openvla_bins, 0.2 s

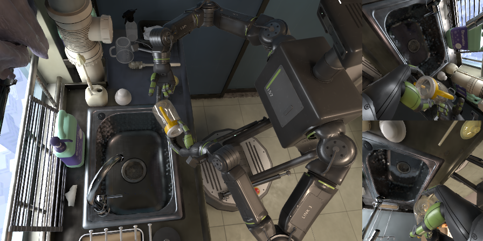R -91 -73 950, -15 93 -34, 22 36 91, 96, tips 15 -10 123, 24 100 126, 6 106 125, -10 40 62, -21 39 57. L -16 33 906, -47 -75 46, 41 -65 -64, 57, tips 19 -10 125, 25 -83 125, 7 -81 125, -10 -43 56, -22 -41 51. Base. Camera 1015, 10 -43 -89

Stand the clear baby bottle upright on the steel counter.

126 121 136 137 121 128 238 128 134 128 128 123 127 128 122 128 128 128 131 128 128 129 140 125 145 89 124 140 112 128 128 128 128 128 128 128 128 128 128 128 128 128 128 128 128 128 128
